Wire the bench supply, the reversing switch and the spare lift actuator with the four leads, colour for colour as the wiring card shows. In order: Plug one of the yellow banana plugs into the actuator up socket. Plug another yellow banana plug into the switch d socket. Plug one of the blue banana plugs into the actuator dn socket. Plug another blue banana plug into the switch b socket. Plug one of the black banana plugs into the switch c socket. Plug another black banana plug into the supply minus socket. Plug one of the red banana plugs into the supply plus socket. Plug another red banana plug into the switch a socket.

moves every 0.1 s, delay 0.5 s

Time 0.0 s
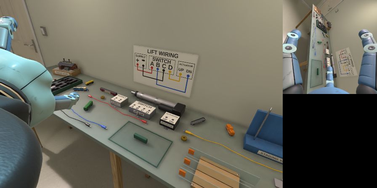C530 R451526303452521585574458552142t500418647i571541647m429541647e413477208

hold
B503502500
B510506500
B520512500
B531519500
B540524499
B546528499
B552531499
B555533500
B556534499
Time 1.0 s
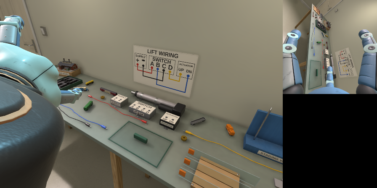C530 R451526309452521585574458552142t500418647i571541647m429541647e413477213

B554533499
B551531499
B547528500
B541524500
B532519500
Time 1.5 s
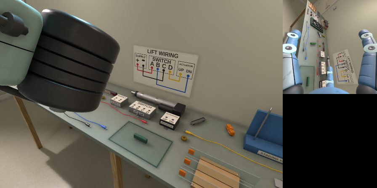C530 R452526346452521585575459552142t500418647i571541647m429541647e413477251

B523514499
B513508500
hold
hold
hold
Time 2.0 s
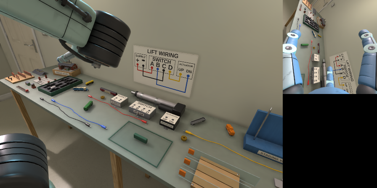C530 R452526374452521585575459552142t500418647i571541647m429541647e414477279

hold
hold
hold
hold
hold
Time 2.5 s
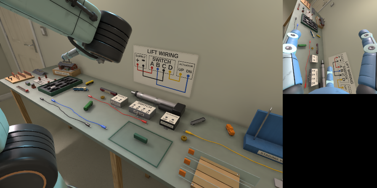C530 R452526377452521585575458552142t500418647i571541647m429541647e414477282

hold
hold
hold
hold
hold
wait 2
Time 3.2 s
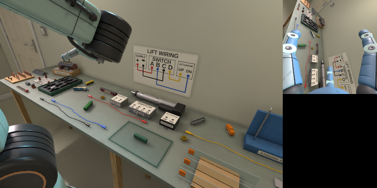C530 R452526377452521585575458552142t500418647i571541647m429541647e414477283

hold
R513493505t500503500i497498500m503498500
R528488510499499499500t500512500i490494500m510494500
R543491517498498498500i490494500m510494500
R553498521497497497500t500510499i491495499m509495499
R557506521496497496500t500507499i491495499m509495499
R557512520495497495500t500506500i490495500m510495500
R555516519495496494500t500505500i489494500m511494500
R555519517495496494500t500506500i489494500m511494500
R556522516494496494500t500507500i490494500m510494500
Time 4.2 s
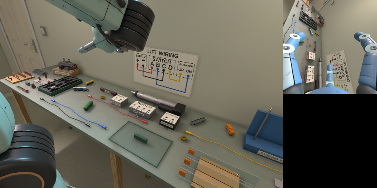C530 R469523384450525583572458556122t500430647i560534647m440534647e429473294

R555524514494495494500t500508500i490494499m510494499
R554527512494495494500t500509500i490494495m510494495
R553528510494496493500t500509500i490494491m510494491
R553531508494496493500t500509500i488493487m512493487
R551533506494495493500t500512496i490494491m510494491
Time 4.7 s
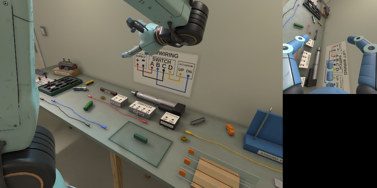C530 R499532395447538575562457566093t500440646i545526646m455526646e460476311

R550535503493495493500t500512492i490494495m510494495
R549536501493495493500t500512489i491495498m509495498
R546537499494495493500t500512490i495497499m505497499
R545540496494495493500t500510494i495497500m505497500
R544543492494495493500t500507497
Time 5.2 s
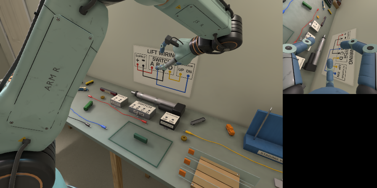C530 R528549401445553565549458576056t500455646i527516634m473516634e487491323

R540543489494496494500t500505499
R536546486494496494500t500505500
R531547483495496494500t500505500
R527550479495496494500t500503499i498499498m502499498
R521550476495496494500t500505497i493496496m507496496
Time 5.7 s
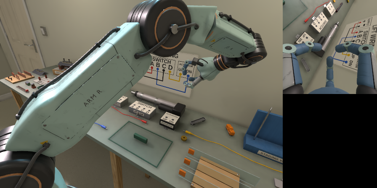C530 R553571400446567551535462586031t500473633i518511633m482511633e509514331

R512552474496497495500t500502500i501500500m499500500
R504550473497498496500i502501501m498501501
R496541478498498498500
R490531485
R492516493
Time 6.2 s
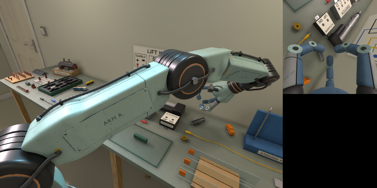C530 R570598389450577540524468592022t500479632i515509631m485509631e521536331

R497504498
hold
R500500500
R499501501
R495505504499499500500
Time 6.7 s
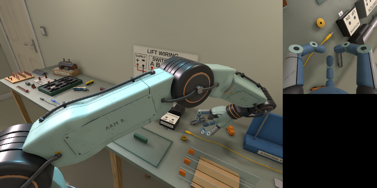C530 R569618379452579537521469593023t500480633i517510632m483510632e522536329

R491511507499498500500
R489516509500496499500
R489518509500496499500
R489520507500497500500
R491520506500498500500
R494517504
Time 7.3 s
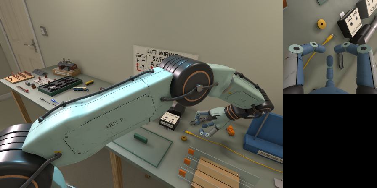C530 R567619380451580536520470593023t500480633i517510632m483510632e522536330

R497513503
R499508501
R500505500
R500503500
Rt500505500i496498500m504498500
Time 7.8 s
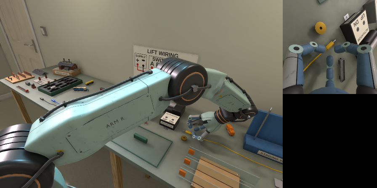C530 R562629384450580533514470594023t500480633i517510632m483510632e521539333

hold
R500503501
Rt500504500i496498500m504497500
Ri496498501
Rt500503501m503497501
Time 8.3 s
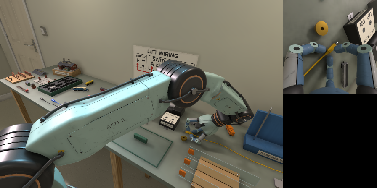C530 R561632384450580533514470594023t500481632i517510632m483510632e521541334

Rt500504500i496497500m504497500
Rt500499500i500500499m504497500
Rt500502498i496498497m503498497
Rt500503498i495497497m504497496
hold
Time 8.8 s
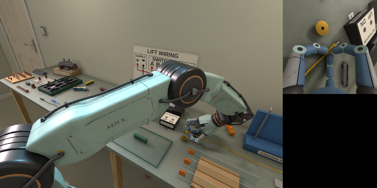C530 R561633385450580533514470594010t500488632i511507633m489507632e521541334

R500502500i497498499m504497497
Rt500504497m505497496
R500503500i498499500m505496495
hold
Rt500505496i497498500m506495494
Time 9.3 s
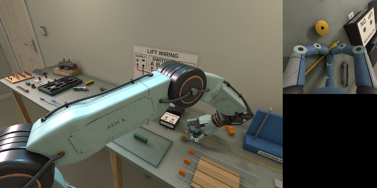C530 R561633385450580533514470594006t500488632i509506631m491506632e521541334

R499500500t500506496m507494494
R499496500i496498500m508493493
R500491500t500507495m509493492
R500485500t500507496i494496496m509494493
R500479500t500508495i493496495m510494492
R500475500i493496495m511493492
R500476500t500509494i492496494m512492490
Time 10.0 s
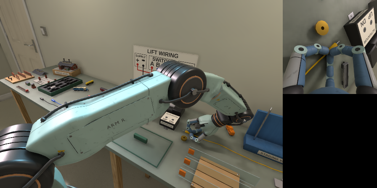C530 R561633385450580533514470594003t500489632i507504629m491506632e521540334

R500479500
R500485500
R500493500
hold
hold
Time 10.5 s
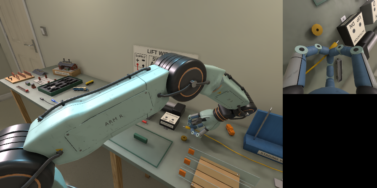C530 R561624385450580533514470594001t500490632i505503629m492506632e520535333

R489492507497498495500
R477483515495497487500
R468479521491495479500t500510493i491495493m513491489
R464481522488493472500t500511492i489494492m515490487
R464484521487492469500t500512491i488493491m516490486
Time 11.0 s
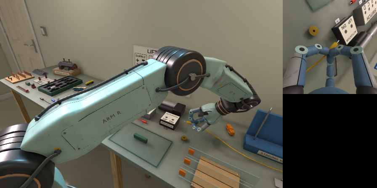C530 R561617385450580533514470594001t500490632i505503629m492506633e518532333

R465486520487492469500t500513490i487492489m517489484
R468488519487493470500
R471490518488493472500
R473492517489494474500
R474493516490494476500t500512491i489493491m516490486
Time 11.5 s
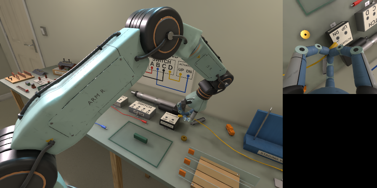C530 R547609393480596518497481598001t500490632i505503629m492506633e494504339

R473494516490494476500t500510493i491495494m513492489
R474497516489494474500
R488509508489494472500
R505520498490494473500t500511492i490494492m515490487
R518523492494496483500t500513490i488493490m516490485
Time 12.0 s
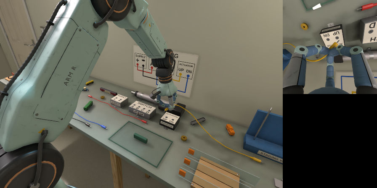C530 R533604401527596501482504598001t500490633i505503629m492506633e474494342

R522519490498498494500t500514490i487492489m518489484
R515511492t500510492i491494493m514491488
R505504497t500510493m513491489
hold
R500500500
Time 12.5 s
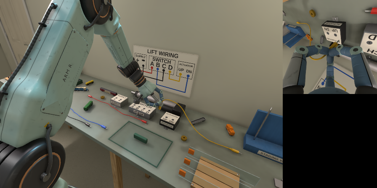C530 R525606406570571491479532593001t500490633i505503630m492506633e463498353

hold
hold
hold
hold
hold
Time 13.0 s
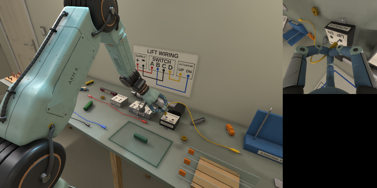C530 R531611403574567492479534592000t500491633i505503630m492506633e466501356

R501502501501500498500
R502503503501500497500
R502504504501500497500
R502504504501500497500
R502503503501500497500
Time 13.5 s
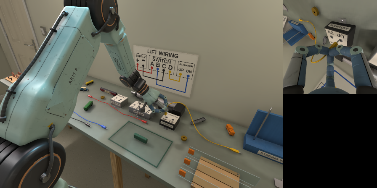C530 R531611403573567492479534592000t500491633i505503630m492506633e466501356

R503503502
R503503501
R503503501
R503502501
R502502501
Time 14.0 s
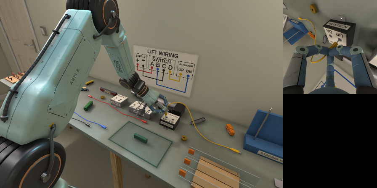C530 R532613405577564493481533592000t500491633i505503630m492506633e467504359

R500502501
R499503500
R499504499
R500506500t500511492i490494492m514490487
R500507500t500512491i488493491m516490486
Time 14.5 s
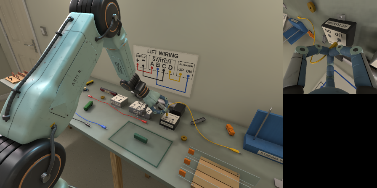C530 R534614406577563493481533592000t500491633i505503630m492506633e467505360

R501507500t500514490i487492489m517489484
R500507500t500514489i486492488m518488483
R500508500
R501509500
R501510500
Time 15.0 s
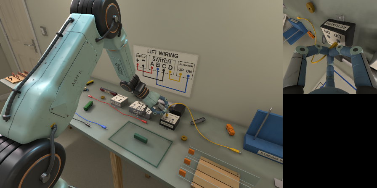C530 R534616406577563493481533592000t500491633i505503630m492506633e468507361

R501509500
R501510500
R501500501
R501500500i487493489
hold
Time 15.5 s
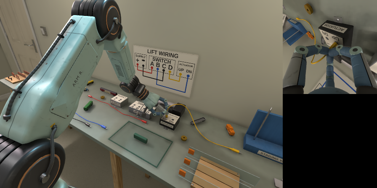C530 R533618406578563493481533593000t500490633i504502629m491505633e468508361

hold
hold
hold
hold
R500500500
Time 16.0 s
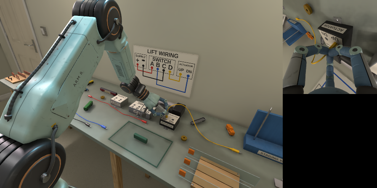C530 R533618406577563493481533592000t500490633i504502630m491505634e468507361

R500498500
R500497500m518489483
R501496500t500509493i493496493m512492488
R500495500t500498497i504502499m501499495
R495493501t500490499i512507502m492503498
R490492501t500489500i512507503m490504500
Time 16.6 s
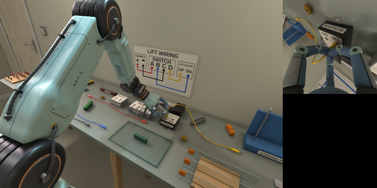C530 R533618406577563493481533592000t500490633i504502630m492506634e468507361

R483488502
R478484503
R478478500499500501500
R484473496497499502500
R504469486494497504500
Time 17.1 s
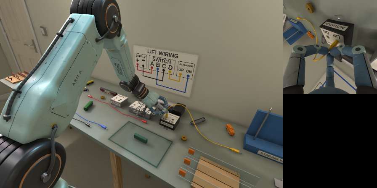C530 R532615406577563493481533593010t500485631i510506630m489507631e467506360

R524468476491495507500
R539476471490494508500
R547485470489494509500
R550493471487493509500
R550499472487493509500
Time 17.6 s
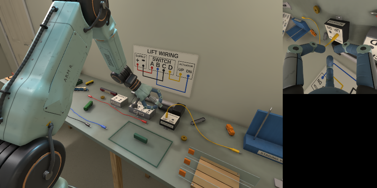C530 R524602404576565492478537590024t500480632i517510633m483510633e461496352

R551504473487492509500
R550509474487492509500
R550513474486492510500
R549517474486492510500
R547521475488492508500
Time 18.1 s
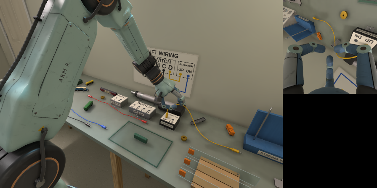C530 R547594390567573486462549578024t500480632i517510633m483510633e469491342

R546526476489493508500
R543532478489494507500
R538536481491494506500
R527534485495496503500
R517528489498498501500
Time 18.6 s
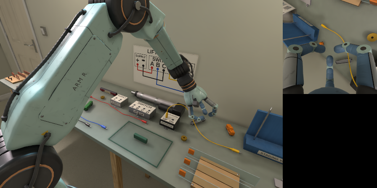C530 R577603375555579475442559556024t500480632i517510633m483510633e489503343

R508515495
hold
R500500501500500499500
hold
hold
